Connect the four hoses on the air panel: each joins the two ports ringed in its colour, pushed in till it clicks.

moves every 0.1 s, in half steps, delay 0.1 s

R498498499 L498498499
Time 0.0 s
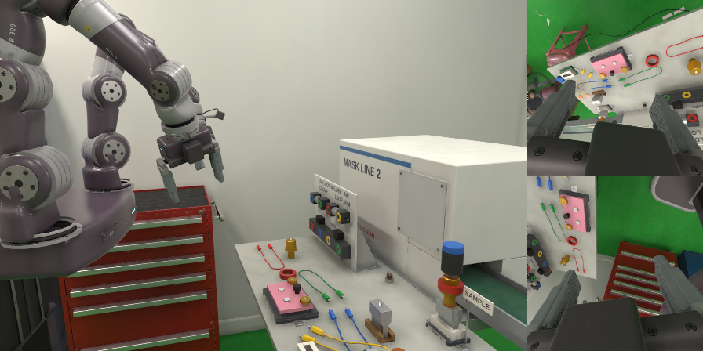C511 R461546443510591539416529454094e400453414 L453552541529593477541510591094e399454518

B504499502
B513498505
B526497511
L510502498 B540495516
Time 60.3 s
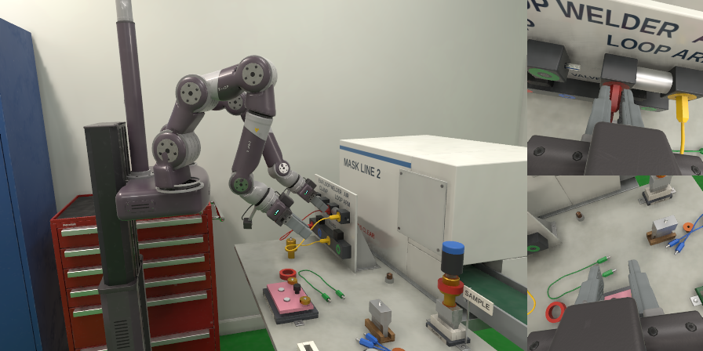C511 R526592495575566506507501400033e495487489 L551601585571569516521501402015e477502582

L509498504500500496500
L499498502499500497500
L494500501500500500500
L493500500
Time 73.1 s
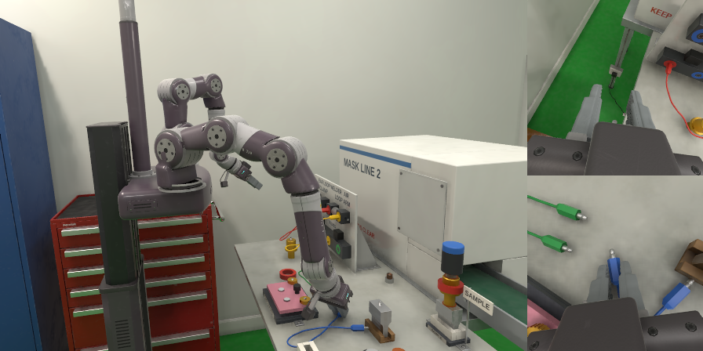C511 R547648485536582545578499438014e508535468 L489593649568567531542500409034e444486624

R503454499500498500500
R503424499503496499500
R506400499503494499500
R506382499503492499500
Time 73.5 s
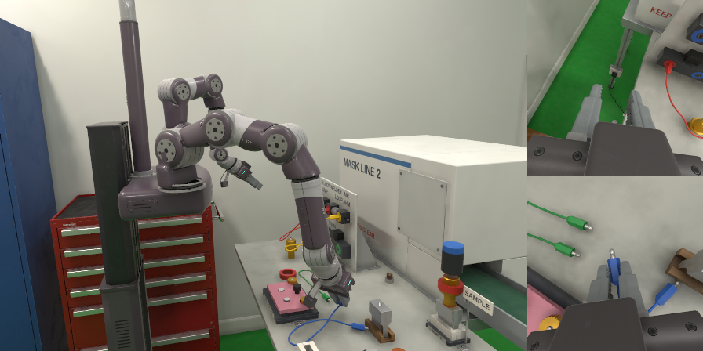C511 R548637485536581546579499439014e508527468 L489593649568567531542500409034e444486624

R507374500503490499500
R506372499504490498500
R508370498506490499500
R507370500504488500500
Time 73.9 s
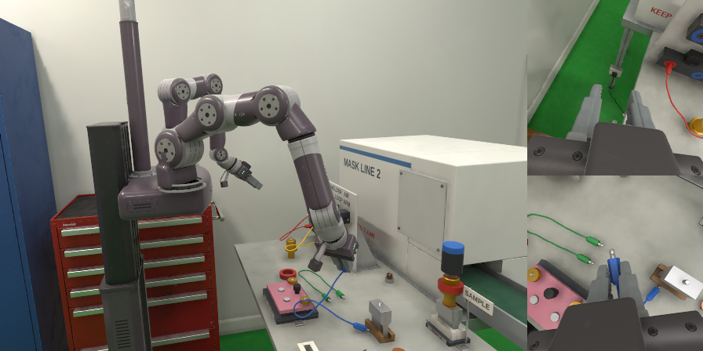C511 R550611484534580549583499444014e504505470 L489593649568567531542500409034e444486624

R507370500503488499500
R506372502503486499500
R506370502504484500500
R506370502504484500500
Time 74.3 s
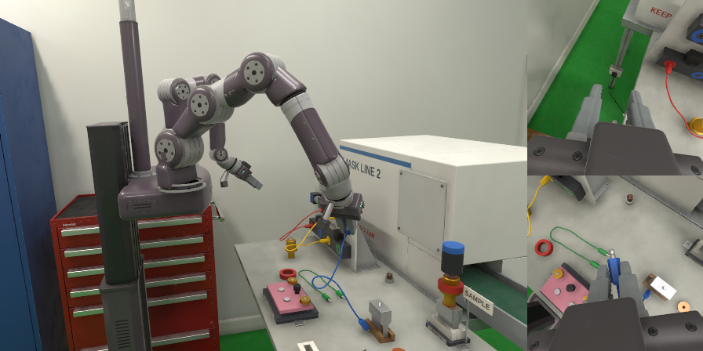C511 R552584484530579553587499451014e497487473 L489593649568567531542500409034e444486624

R506370502503484499500
R505370503503480499500
R503372507503478499500
R497382515504478500500
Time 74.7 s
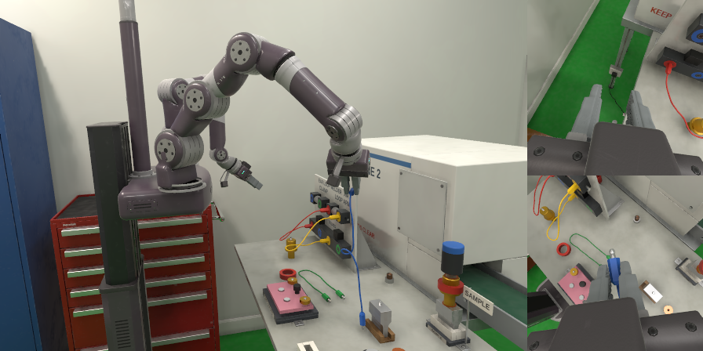C511 R554557485524578557593499463014e489475477 L489593649568567531542500409034e444486624

R487392527504476500500
R471404548503474499500
R457412567503472499500
R442426586503472499500
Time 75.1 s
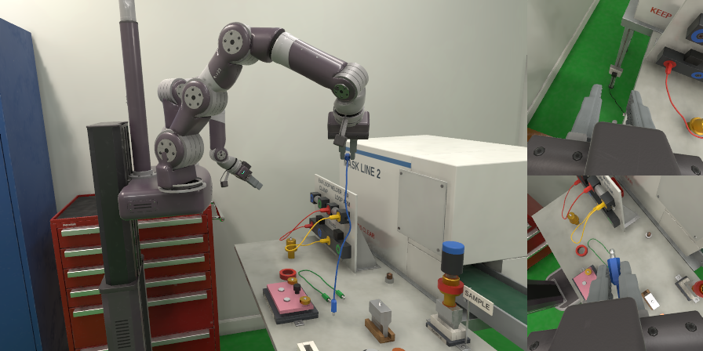C511 R551536492514577562598499479014e484469482 L490593649568567531542500409034e444486624

R435440598504474500500
R430452602504474500500
R427462603503474502500
R425472606502476501500
